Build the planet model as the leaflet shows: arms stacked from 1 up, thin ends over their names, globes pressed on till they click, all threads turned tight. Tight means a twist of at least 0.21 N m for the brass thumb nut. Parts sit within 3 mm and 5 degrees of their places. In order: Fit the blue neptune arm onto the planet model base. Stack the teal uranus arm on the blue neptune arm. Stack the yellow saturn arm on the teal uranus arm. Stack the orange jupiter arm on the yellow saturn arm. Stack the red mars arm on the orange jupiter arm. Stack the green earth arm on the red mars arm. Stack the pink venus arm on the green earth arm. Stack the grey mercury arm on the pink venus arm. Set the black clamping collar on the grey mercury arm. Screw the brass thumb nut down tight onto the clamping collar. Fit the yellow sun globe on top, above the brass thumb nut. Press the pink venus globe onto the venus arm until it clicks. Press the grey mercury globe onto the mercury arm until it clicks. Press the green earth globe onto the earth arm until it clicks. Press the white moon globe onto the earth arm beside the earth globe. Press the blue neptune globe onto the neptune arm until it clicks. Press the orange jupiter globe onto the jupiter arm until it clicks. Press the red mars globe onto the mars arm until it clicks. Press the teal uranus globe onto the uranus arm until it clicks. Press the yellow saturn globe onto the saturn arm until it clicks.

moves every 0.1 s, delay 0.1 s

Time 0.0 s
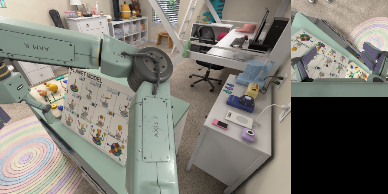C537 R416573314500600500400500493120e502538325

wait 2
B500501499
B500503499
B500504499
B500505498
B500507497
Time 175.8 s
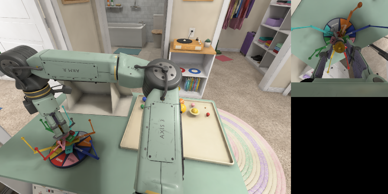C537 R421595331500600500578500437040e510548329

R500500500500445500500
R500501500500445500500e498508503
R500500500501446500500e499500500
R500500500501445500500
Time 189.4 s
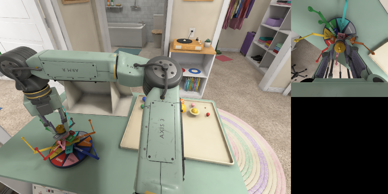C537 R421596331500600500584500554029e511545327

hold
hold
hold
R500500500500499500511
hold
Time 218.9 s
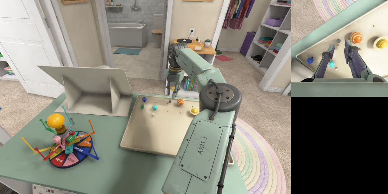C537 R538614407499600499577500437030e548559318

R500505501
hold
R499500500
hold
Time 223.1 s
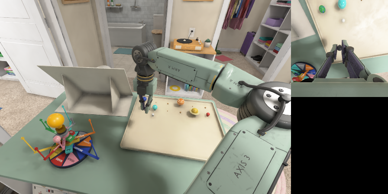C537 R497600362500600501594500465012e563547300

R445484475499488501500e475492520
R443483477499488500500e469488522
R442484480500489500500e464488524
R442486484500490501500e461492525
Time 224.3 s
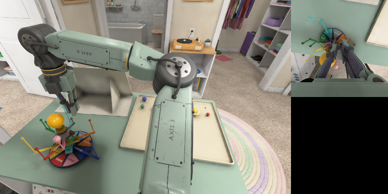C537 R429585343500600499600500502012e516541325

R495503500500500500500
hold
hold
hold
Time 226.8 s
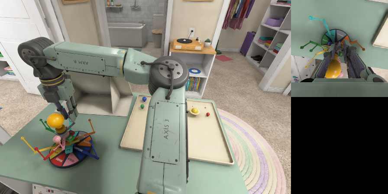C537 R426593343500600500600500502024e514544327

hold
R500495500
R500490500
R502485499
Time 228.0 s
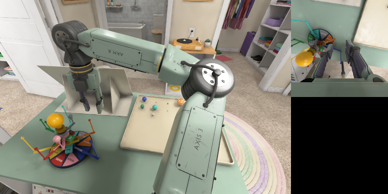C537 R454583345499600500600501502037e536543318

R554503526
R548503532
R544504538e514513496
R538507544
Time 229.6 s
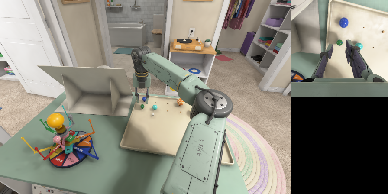C537 R496614394500600500600500502037e546566321

R500502500
R500500500
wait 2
R500502500
R500506500
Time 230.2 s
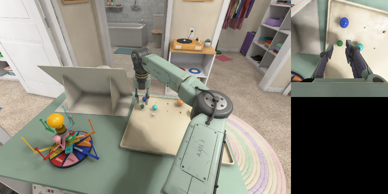C537 R495615394500600500600500502037e547567321

R501512500
R501515500
R500516500
R500514501
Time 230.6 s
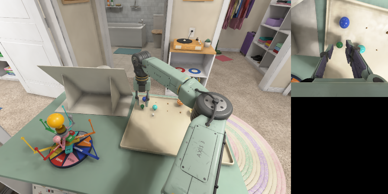C537 R496620394500600500600500502037e547569321

R500510500
R500506500
R500503500
hold
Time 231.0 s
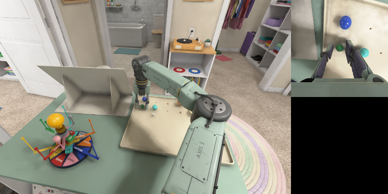C537 R496624394500600500600500502037e548571321

R500500500500500500476
hold
hold
hold
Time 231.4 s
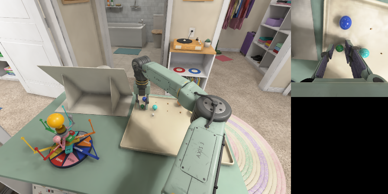C537 R496625394500600500600500502030e548571321

hold
hold
hold
hold
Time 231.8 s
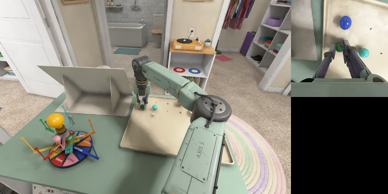C537 R496625394500600500600500502021e548571321

hold
R500500500500500500490
hold
hold
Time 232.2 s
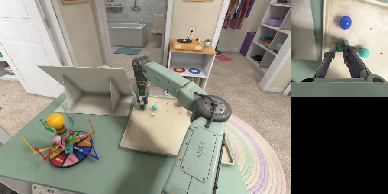C537 R496625394500600500600500502020e548571321

hold
hold
R500495500
R500489500
R500478499
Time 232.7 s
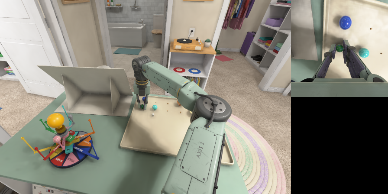C537 R496624394500600500600500502020e548571321

R500468499
R499457497
R497450493
R495445489e495476497
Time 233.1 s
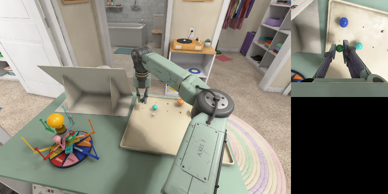C537 R495611394500600500600500502020e547564320

R493445484
R490449479
R487454475
R484461470
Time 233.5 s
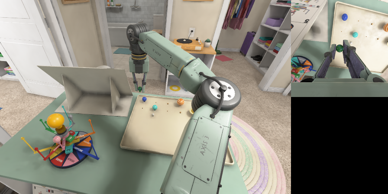C537 R492588387500600500600500502020e545553318

R480465465
R477472463
R473479463
R468486461
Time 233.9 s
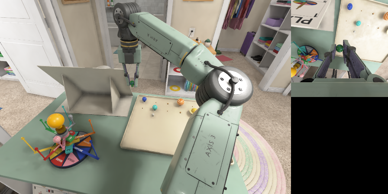C537 R484573373500600501600500502020e545545314

R463491460
R457495460
R454498463
R451500468
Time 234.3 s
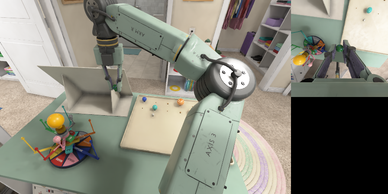C537 R469568356500600501600499502020e542539314

R448500471
R444500475e462492512
R443500480e457494513
R442503485e451505518
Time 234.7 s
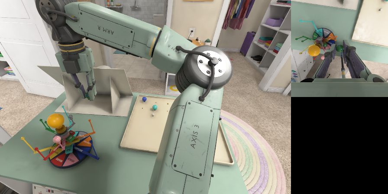C537 R447568343501600500600499502020e528535317

R442505489e449510518
R443510493e449508513
R444514496
R452519499
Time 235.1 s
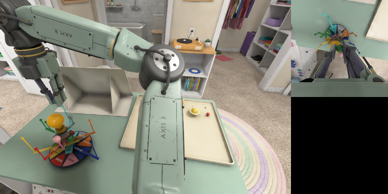C537 R425569338501600499600499502020e506537324

R461523502
R475524503
R484524502
R493518501
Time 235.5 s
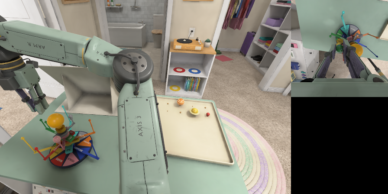C537 R405579338501600499600499502020e491540326

R498512501
hold
hold
R500500500
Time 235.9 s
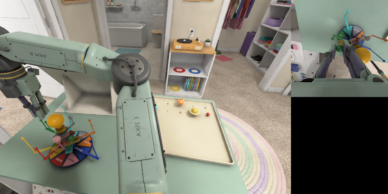C537 R403585338500600500600500502020e491542327

hold
hold
R500503501
R500507502
R500511502
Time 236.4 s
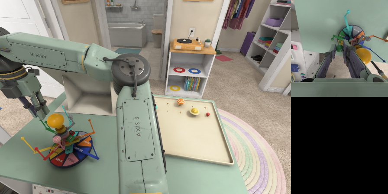C537 R403585338500600500600500502020e491543327

R500513501
R500512500
R500510500
R500508500
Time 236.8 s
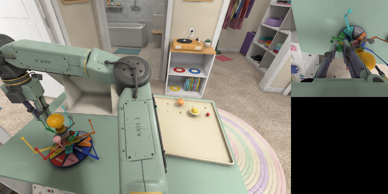C537 R403590338500600500600500502020e491545328

R500508500
R500508500
R500510500
R500511500
hold
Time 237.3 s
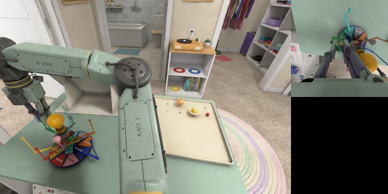C537 R403592339499600500600501502020e491546329

hold
R500512500
R500513501
hold
R500514500
hold
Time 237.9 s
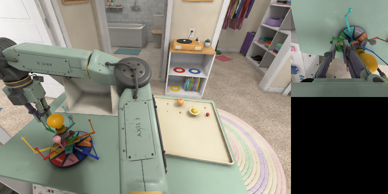C537 R403592339500600500600500502020e491546329

hold
R500507500
R500501500499500499511
R500500500
hold
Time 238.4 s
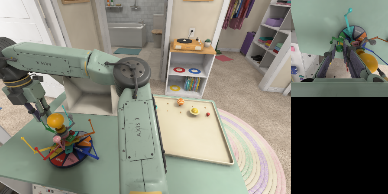C537 R403592338500600499600500502024e491545328

hold
hold
hold
R500495500
R500488500
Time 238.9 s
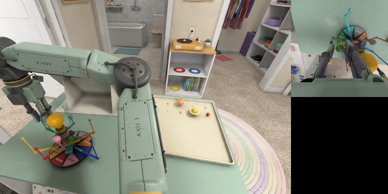C537 R403592338500600499600500502031e491545328

R501477500
R504469499500499500496
R510465497500496500500
R518465496500494500500
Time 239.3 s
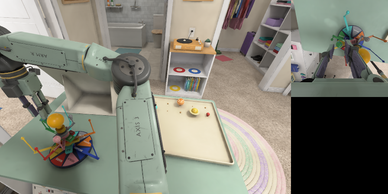C537 R403583338500600499600500502030e491542326

R527473495500492500500
R535483494500490500500e531497499
R544493494500487500500e541504501
R550502495500485500500e547509501
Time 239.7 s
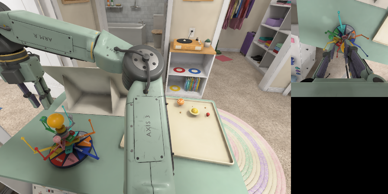C537 R415571336500600500599500514027e500537324

R554511497500483499500e551515500
R557518500499481499500e553522499
R555522504499479499500
R556525507499478499500e554519488
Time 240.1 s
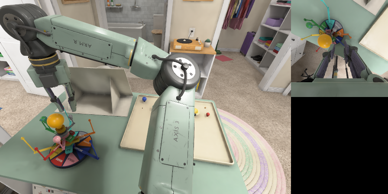C537 R434573335500600501594500534027e522543324

R555526510499477499500e553512481
R553526513500477500500e548510478
R550527518500477500500e544508475
R549526521500477499500e538511477
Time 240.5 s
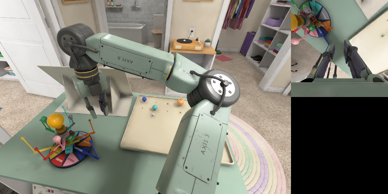C537 R460585339500600500575500566027e544550317

R549526524500478499500e533509477
R547526528500478500500e528511480
R544525531500479500500e521518487
R543525534500481499500e516508487
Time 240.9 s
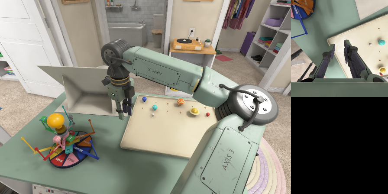C537 R481597350499600500549500587027e559555308

R541526537500482499500e511507491
R538524538501484500500e507513497
R534524537501487500500
R528522534501490500500
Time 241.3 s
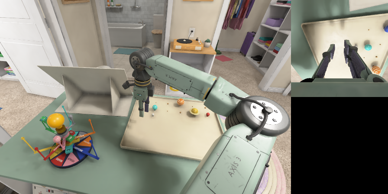C537 R499607365500600499524501597027e565560304

R520519528
R515517522501498499500
R509512514
R504508508
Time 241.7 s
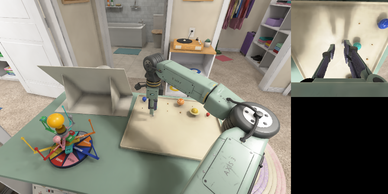C537 R509615376499600499516501599027e564566306

hold
hold
hold
hold
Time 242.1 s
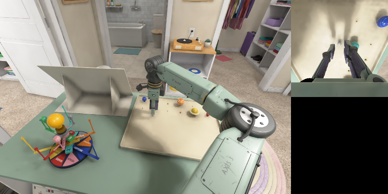C537 R510618379500600500515500599027e564567307

R500500500
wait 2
R500504500
R500508500
R500513500
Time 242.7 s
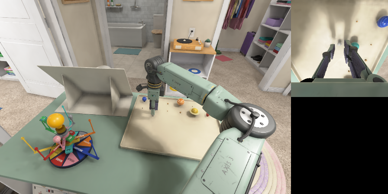C537 R510619379500600500515500599027e564567307

R500516500
R500514499
R499509499
R500504500
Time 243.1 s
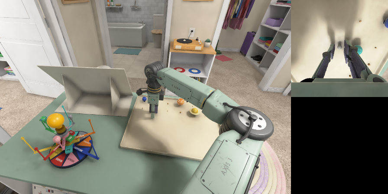C537 R510625379500600500515500599027e564570307

hold
hold
R500500500500500500473
hold
hold
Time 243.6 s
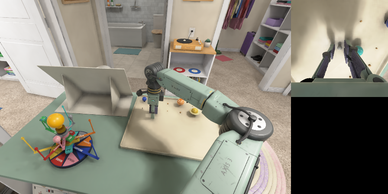C537 R510626379500600500515500599027e565571307

hold
hold
hold
hold
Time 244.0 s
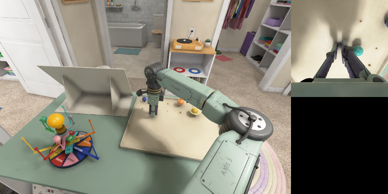C537 R510626379500600500515500599012e565571307

hold
hold
hold
hold
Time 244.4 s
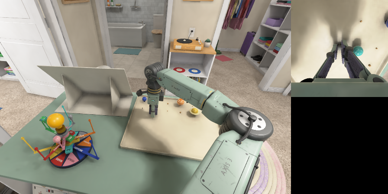C537 R510626379500600500515500599010e565571307

hold
R500495500
R499489499
R497482496
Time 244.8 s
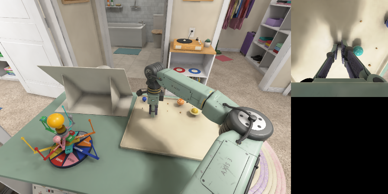C537 R510625379500600500515500599010e565570307

R493479491
R484477482
R476475473499499500500
R469474466
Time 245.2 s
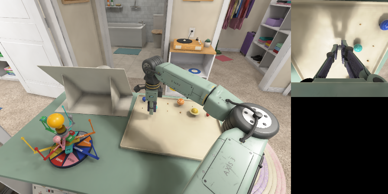C537 R507616375500600501515499599010e565566306

R463473463499498500500
R458473462
R456474463499498501500
R455475467499497501500
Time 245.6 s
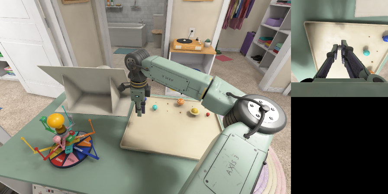C537 R491605359501600501513499599010e562558306

R452475469500497501500
R450474473500497500500
R448474475499497500500
R447474479499497501500
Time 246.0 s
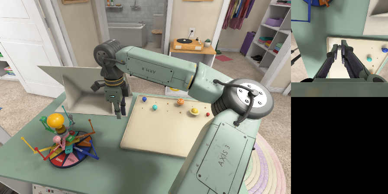C537 R474595347500600501510499600010e553549311

R447475483500497501500
R447475487500497501500
R445475490500497500500
R443475493500498500500e444495519
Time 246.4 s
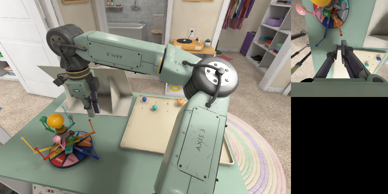C537 R451584339500600500505500600010e534540318

R443477497500498501500e442502518
R443482501500497501500e442499511
R443486504
R445493506501498501500
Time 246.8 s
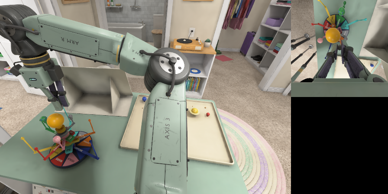C537 R424573336500600499501501600010e509538324

R450503508
R460514509501499501500
R470522508
R480528506
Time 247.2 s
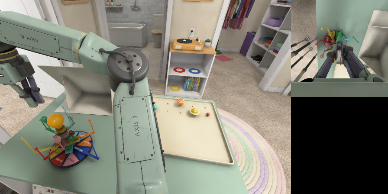C537 R404572339500600499499501600010e487539324

R489529504
R496522502
R500513502
R501506501
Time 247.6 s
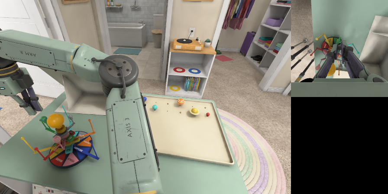C537 R396584340500600500498500600010e483544326

hold
hold
R500500500
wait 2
R500504500
R500508500
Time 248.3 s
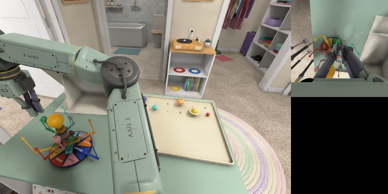C537 R397586341500600500499500600010e484544327

R501511500
R501513500
R500512500
R499510500
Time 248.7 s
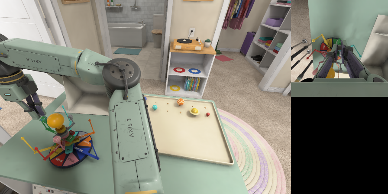C537 R397589341500600500499500600010e485546328

R500508500
R500509500
R500509500
R500511500500499499500
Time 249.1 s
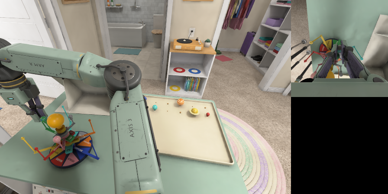C537 R396593341499600501499499600010e485548328

hold
hold
R501505500
R501501500499500500511
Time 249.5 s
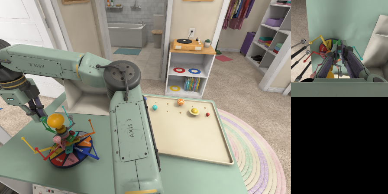C537 R396593341500600501498499600010e485548329

R501500500
hold
hold
hold
